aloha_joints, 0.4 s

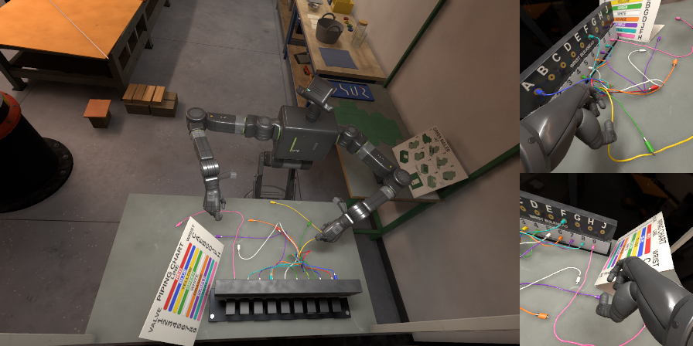R joints 95 97 -90 117 87 -51 39, 404 -401 1054, 6 35 -93, 98 -18 0, 14, tips 18 27 106, 17 68 107, 7 43 74, -10 40 66, -21 40 59. L joints 84 45 -89 103 88 -50 22, 458 74 981, -23 -18 -96, -75 66 5, 14, tips 18 -27 106, 17 -68 108, 6 -43 74, -10 -40 66, -21 -39 59. Torso joints 335. Base. Camera 866 -398 2057, -56 14 -81, 3 99 15
[1.457, 0.778, -1.548, 1.803, 1.537, -0.876, 0.382, 0.14, 0.018, -0.027, 0.106, 0.017, -0.068, 0.108, 0.006, -0.043, 0.074, -0.010, -0.040, 0.066, -0.021, -0.039, 0.059, 1.650, 1.688, -1.578, 2.045, 1.513, -0.897, 0.682, 0.14, 0.018, 0.027, 0.106, 0.017, 0.068, 0.107, 0.007, 0.043, 0.074, -0.010, 0.040, 0.066, -0.021, 0.040, 0.059, 0.335, 0.000, 0.000, 0.000]

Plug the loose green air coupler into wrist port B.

[1.384, 0.728, -1.484, 1.695, 1.797, -0.974, -0.115, 0.15, 0.018, -0.027, 0.106, 0.017, -0.068, 0.108, 0.006, -0.044, 0.074, -0.010, -0.040, 0.066, -0.021, -0.039, 0.059, 1.650, 1.688, -1.578, 2.044, 1.513, -0.897, 0.682, 0.14, 0.018, 0.027, 0.106, 0.017, 0.068, 0.107, 0.007, 0.043, 0.074, -0.010, 0.041, 0.066, -0.021, 0.040, 0.059, 0.335, 0.000, 0.000, 0.000]
